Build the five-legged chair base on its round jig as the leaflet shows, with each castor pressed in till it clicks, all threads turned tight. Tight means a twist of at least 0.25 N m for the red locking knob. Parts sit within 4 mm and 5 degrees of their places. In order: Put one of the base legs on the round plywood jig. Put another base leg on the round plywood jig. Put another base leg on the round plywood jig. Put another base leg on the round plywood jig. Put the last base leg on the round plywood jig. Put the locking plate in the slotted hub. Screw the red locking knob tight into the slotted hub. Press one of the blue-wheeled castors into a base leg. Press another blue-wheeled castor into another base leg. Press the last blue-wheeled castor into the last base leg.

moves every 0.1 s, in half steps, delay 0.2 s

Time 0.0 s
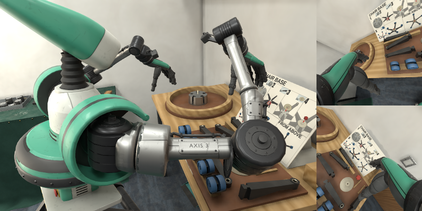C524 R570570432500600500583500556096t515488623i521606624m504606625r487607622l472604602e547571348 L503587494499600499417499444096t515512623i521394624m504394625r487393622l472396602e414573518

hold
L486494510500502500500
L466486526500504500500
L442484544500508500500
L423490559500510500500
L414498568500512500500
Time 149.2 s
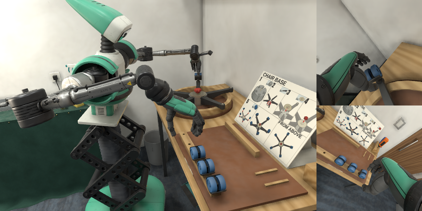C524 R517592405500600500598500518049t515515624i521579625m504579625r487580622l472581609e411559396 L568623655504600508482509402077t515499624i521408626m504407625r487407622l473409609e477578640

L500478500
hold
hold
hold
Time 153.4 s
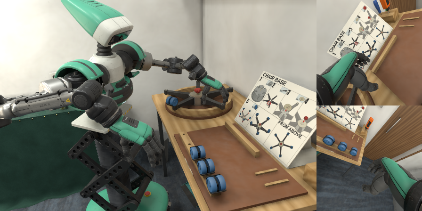C524 R486592375500600500600500493049t515515624i521579625m504579625r487580622l472581609e381559393 L560616498502600506405500530077t515499624i521408626m504407625r487407622l473409609e523589585

L467500399499538502500
L468500401499540502500
L467498399499540502500
L467500399499538504500e508492427
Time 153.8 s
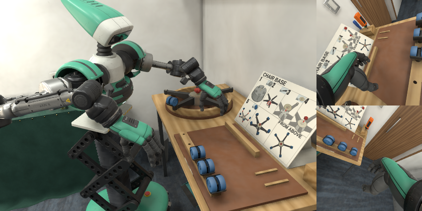C524 R486592375500600500600500493049t515515624i521579625m504579625r487580622l472581609e381559393 L553616477501600506417497556077t515499624i521408626m504407625r487407622l473409609e527590570

L467498399499538504500
L468498401499540502500
L467498399499540502500
L467500399499538502500
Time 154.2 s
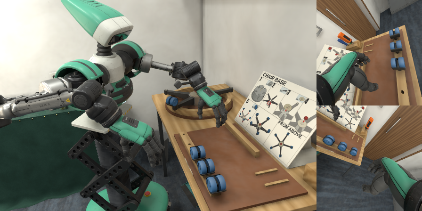C524 R486592375500600500600500493049t515515624i521579625m504579625r487580622l472581609e381559393 L546616456500600506437495577077t515499624i521408626m504407625r487407622l473409609e529589554

L468502401497538503500
L469510405497538503500
L473530414497534503500e476492430
L477548427498528501500e480484445
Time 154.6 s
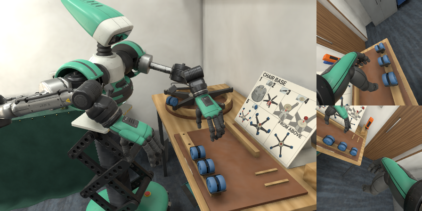C524 R486592375500600500600500493049t515515624i521579625m504579625r487580622l472581609e381559393 L538616434499600506462494592077t515499624i521408626m504407625r487407622l473409609e526587536

L487552456498516501500e490486472
L497548482498506501500e500492492
L503532497e503494503
L502516501e504494505
